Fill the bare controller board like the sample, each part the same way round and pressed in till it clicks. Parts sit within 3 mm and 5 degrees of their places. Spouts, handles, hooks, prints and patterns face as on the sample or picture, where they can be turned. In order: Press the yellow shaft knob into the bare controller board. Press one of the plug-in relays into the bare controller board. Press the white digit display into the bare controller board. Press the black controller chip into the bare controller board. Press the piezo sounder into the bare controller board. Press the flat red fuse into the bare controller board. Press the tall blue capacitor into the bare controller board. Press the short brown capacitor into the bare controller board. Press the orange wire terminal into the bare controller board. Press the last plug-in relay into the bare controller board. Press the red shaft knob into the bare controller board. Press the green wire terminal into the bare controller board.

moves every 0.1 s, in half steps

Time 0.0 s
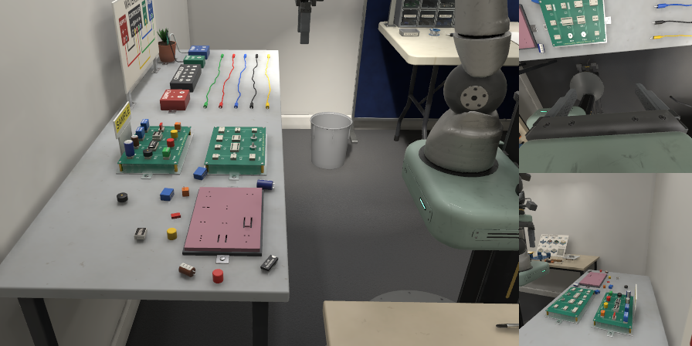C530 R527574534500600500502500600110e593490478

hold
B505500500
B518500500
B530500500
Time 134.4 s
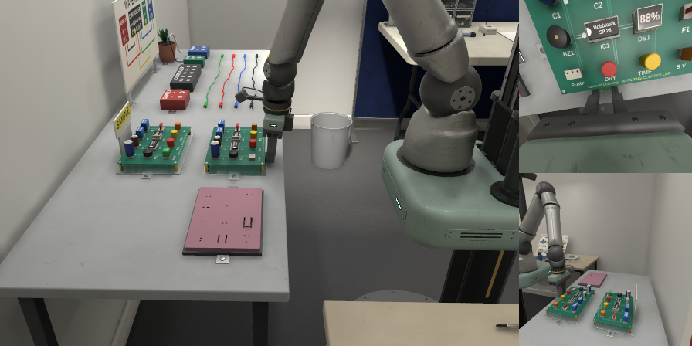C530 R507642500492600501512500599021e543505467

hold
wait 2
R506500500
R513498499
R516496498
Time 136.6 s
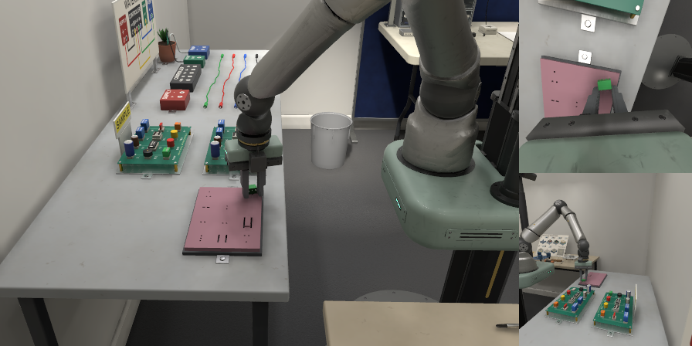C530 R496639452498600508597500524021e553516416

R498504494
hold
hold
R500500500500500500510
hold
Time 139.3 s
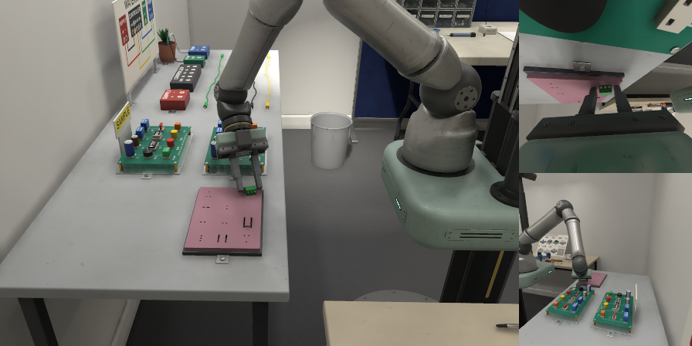C530 R495637456520571432596500528022e523525455

R500500500
hold
hold
hold
R499492509508508488500
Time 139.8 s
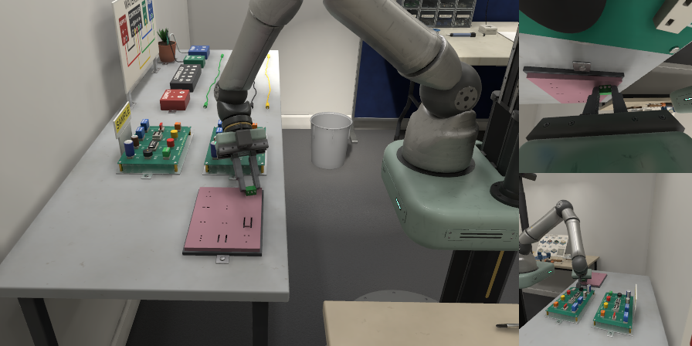C530 R495637456520571432596498527021e523525455

R500482520517516473500
R500476530528526458500
R502478540539536447500e501510461
R501480545547542441500
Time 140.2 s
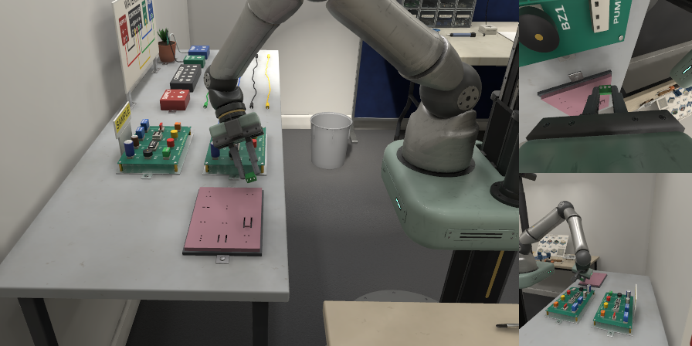C530 R495632463531577445593462500021e524525449

R500484546551546442500
R500486548555548445500
R500488548558548447500
R500492548561548453500e480554456
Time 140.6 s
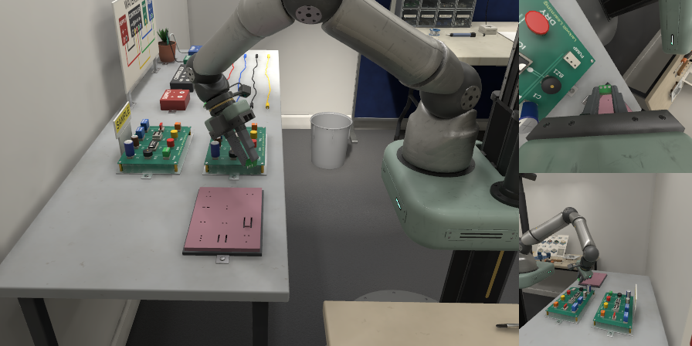C530 R495629474548580464562441449021e521533441

R500494546564548456500
R500496546565548460500
R500498548567546463500
R502502547569544467500
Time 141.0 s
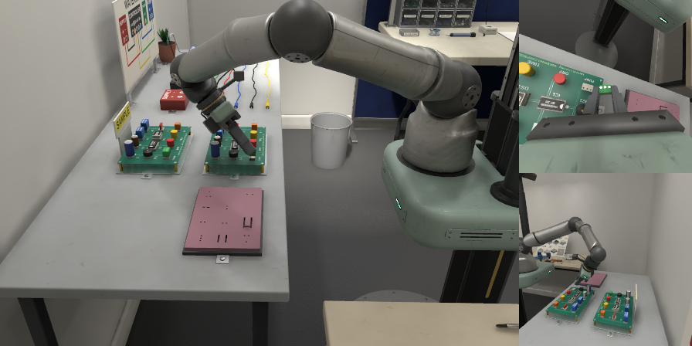C530 R495628484562577485521465408021e516546433

R500506541566540472500
R500510532552530480500e484568483
R500512522534520488500e489552489
R500508511517510493500
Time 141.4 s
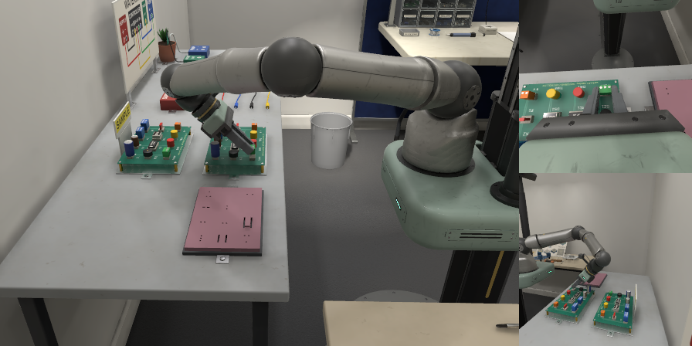C530 R495630491570571497498498400021e513561429

hold
hold
hold
R500502500501500502500
R500506500
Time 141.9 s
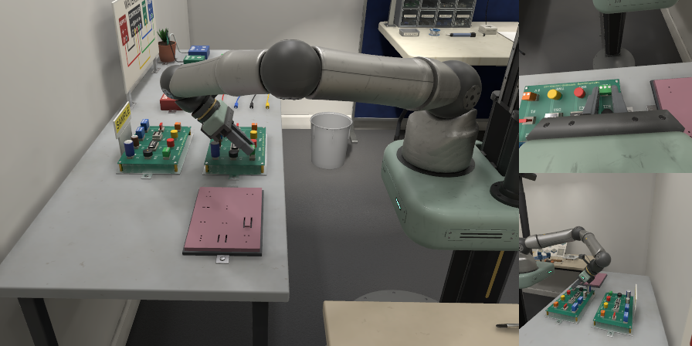C530 R495630491570571498498499400021e513562429

R500506500
R500506500
R500504500
R500504500
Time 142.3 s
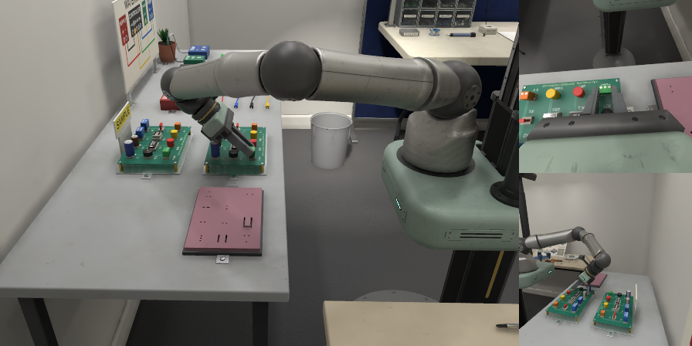C530 R495631491570571497498499400021e512562429

hold
hold
R500500500
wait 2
R500506500
R500512500499502503500
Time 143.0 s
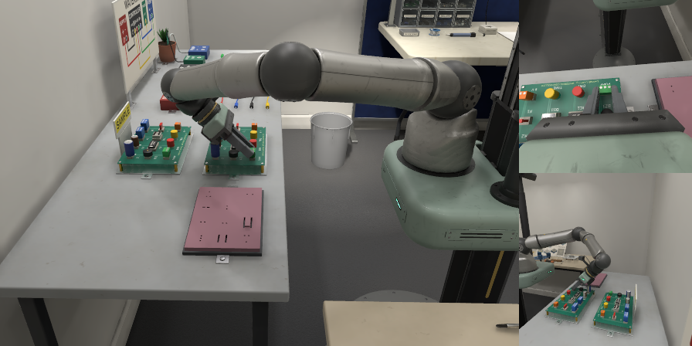C530 R495632491570571497498499400021e512563429

R500516500
R500520500
R500522500
R500522500500498504500
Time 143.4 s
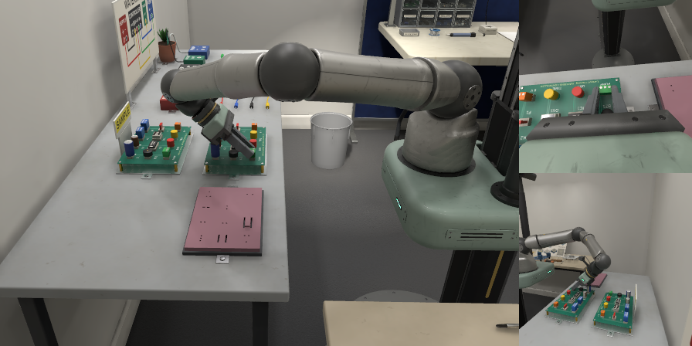C530 R495632491571571496497498400021e512563430

hold
hold
R500514500
R500508500500500504500
R500504500
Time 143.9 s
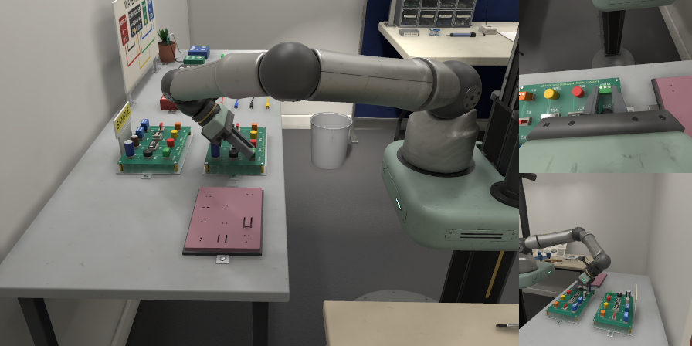C530 R495632491570571496497498400021e512563430

R500500500501500502500
hold
hold
R500500500500500500519
hold
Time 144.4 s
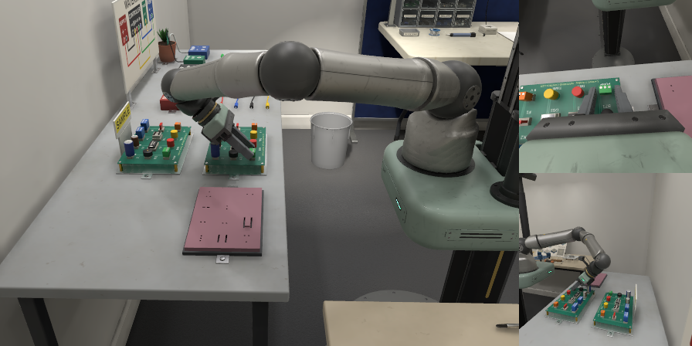C530 R495632491570571496497498400040e512562430

hold
hold
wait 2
R499484503499500503500
R498466505500500506500
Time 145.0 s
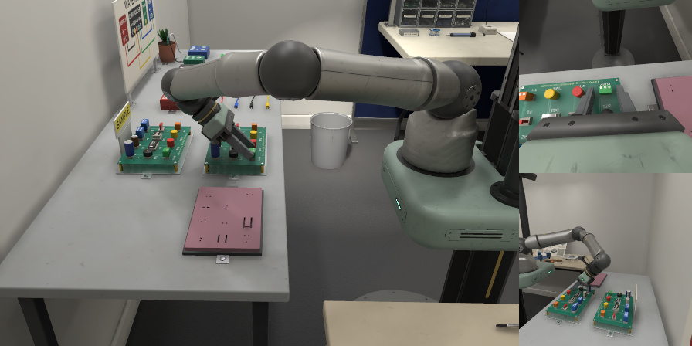C530 R495631491570572496497498400040e512561430

R497450508501500519500
R494440511502500530500
R492434516501500539500e537426485
R491434519502500542500e541426485
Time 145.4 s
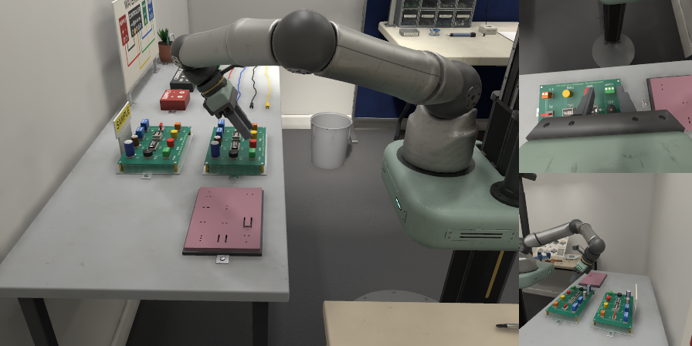C530 R493619494553584497497498400040e518548428

R491436519503500544500e547424487
R491438521502500547500e553424491
R491440521501500545500
R491444519503500542500
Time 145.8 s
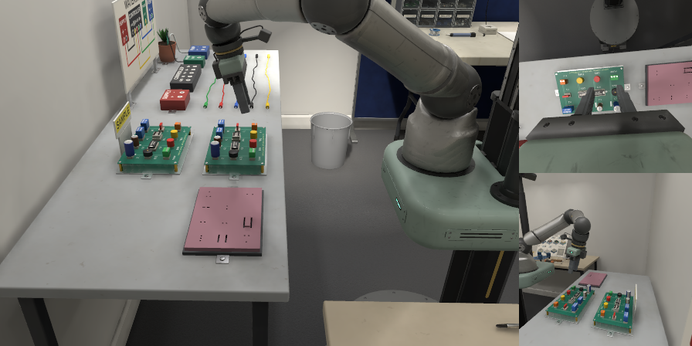C530 R491605498522598498497499400040e529531426

R492454516503500538500
R494466511502500530500
R496482506502500514500
hold
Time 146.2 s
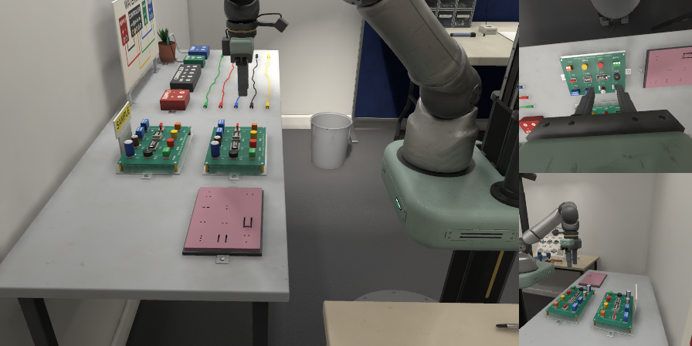C530 R490597501500600500497500400040e538522425

R498502501500500500500
hold
hold
hold
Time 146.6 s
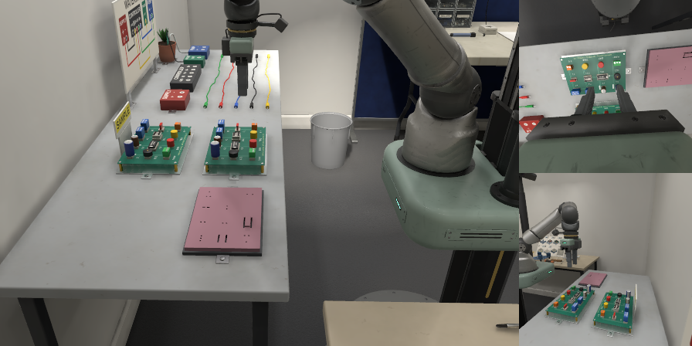C530 R490597501500600500497500400040e537522425

hold
hold
hold
hold
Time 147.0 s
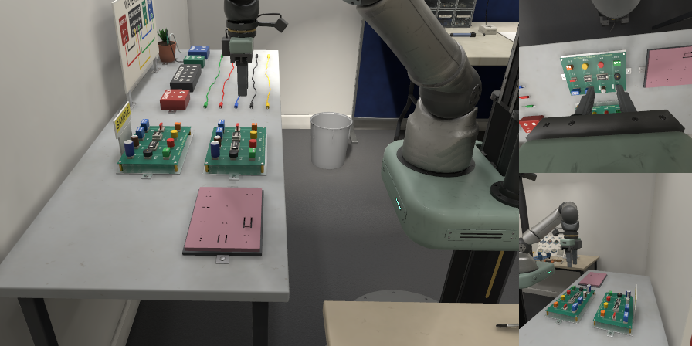C530 R490597501500600500497500400040e537523425

hold
hold
hold
hold
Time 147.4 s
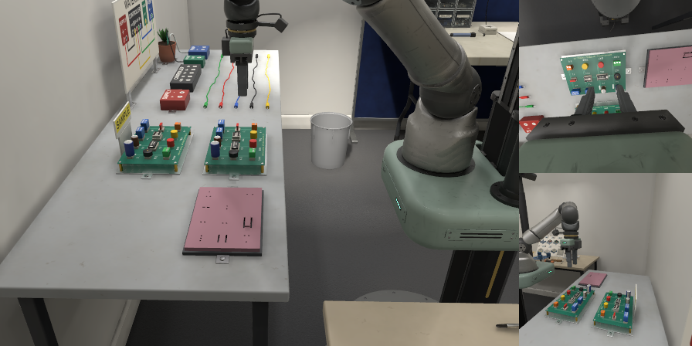C530 R490597501500600500497500400040e537523425

done
